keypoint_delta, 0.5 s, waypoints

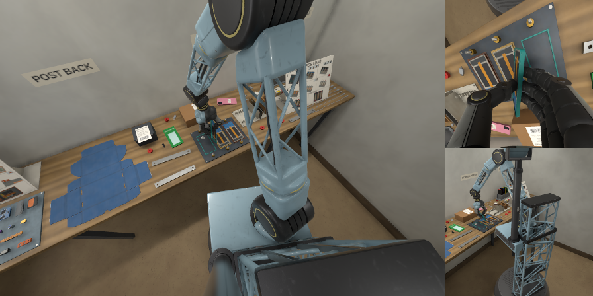R -61 686 560, 19 98 4, -98 19 -8, 2, tips 0 -14 175, 30 11 178, 0 11 177, -30 10 177. Base. Camera 805, 0 85 53, 100 0 0

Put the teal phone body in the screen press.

R462526457502497527516497514t500513494i500495498m500495499r500496499 B500500500
